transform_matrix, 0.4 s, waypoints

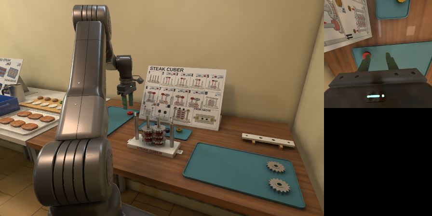R 659 283 77, -1 0 -100, -100 -1 1, 46. Base. Camera -153 -271 443, 85 37 -37, 40 -92 -1
matrix: 0.011 -1.000 -0.007 0.659 -1.000 -0.011 0.000 0.283 -0.001 0.007 -1.000 0.077; gripper: 0.046
base: 0.000 0.000 0.000

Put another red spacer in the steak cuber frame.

matrix: 0.010 -1.000 -0.001 0.703 -1.000 -0.010 0.004 0.308 -0.004 0.001 -1.000 0.044
